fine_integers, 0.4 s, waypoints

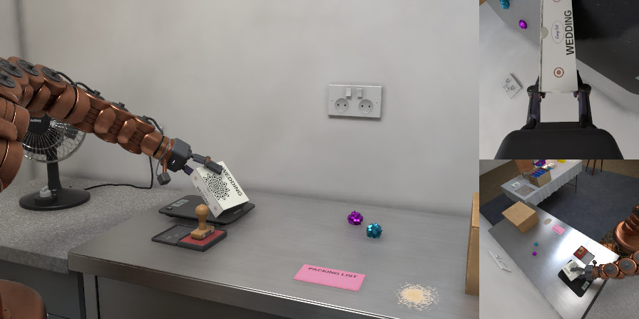R 627 368 1011, 85 -13 -52, -34 62 -71, 41. Camera 218 -911 1361, 35 91 -23, 93 -36 0
62725,36828,101054,-8680,20076,-6554,4141

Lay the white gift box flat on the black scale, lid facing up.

62713,36837,100998,-8692,20079,-6531,5965
